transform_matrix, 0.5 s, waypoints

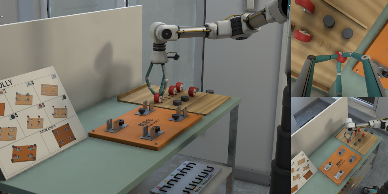R 590 -396 58, 0 0 -100, 25 97 -1, 19, tips 0 -13 197, 16 6 198, -17 7 198. Base. Camera 142 1662 636, 23 -93 -27, -97 -24 0
matrix: -0.968 0.251 -0.004 0.590 0.251 0.968 -0.004 -0.396 0.003 -0.005 -1.000 0.058; gripper: 0.019; thumb: 0.000 -0.013 0.197; index: 0.016 0.006 0.198; middle: -0.017 0.007 0.198
base: 0.000 0.000 0.000

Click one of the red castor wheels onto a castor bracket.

matrix: -0.968 0.250 -0.004 0.593 0.250 0.968 -0.003 -0.382 0.003 -0.004 -1.000 0.112; gripper: 0.003; thumb: 0.000 -0.006 0.195; index: -0.006 0.000 0.190; middle: 0.006 0.001 0.190
